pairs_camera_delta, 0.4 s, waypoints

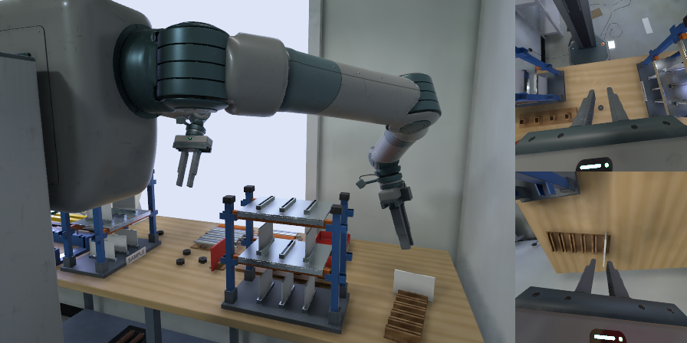R 429 206 1000, 25 97 -2, 58 -13 80, 26. L -247 39 1178, -15 96 -24, -94 -6 35, 30. Base. Camera 1342, 0 -99 -17

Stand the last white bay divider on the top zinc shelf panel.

R: position x=+30 y=+43 z=-5 rotation rx=-1.3 ry=-4.9 rz=-3.4 | L: position x=-1 y=+0 z=+0 rotation rx=-0.2 ry=-0.3 rz=-0.2 | base forward=+0 left=-1 turn_left=+0.0
